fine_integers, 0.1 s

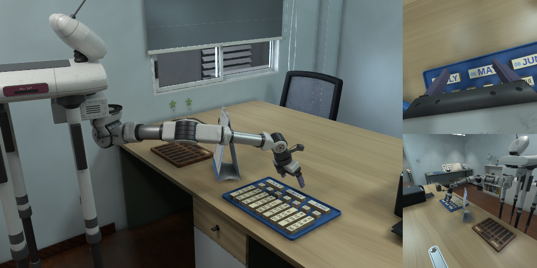R 951 -293 823, 46 13 -88, 21 -98 -3, 99. Base. Camera 89 -1506 1558, 33 88 -34, 93 -36 -3
95138,-29258,82319,-29471,-3020,-7468,9893,0,0,0

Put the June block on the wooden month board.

95199,-29388,81375,-29653,-3775,-7539,9893,-20,-7,1
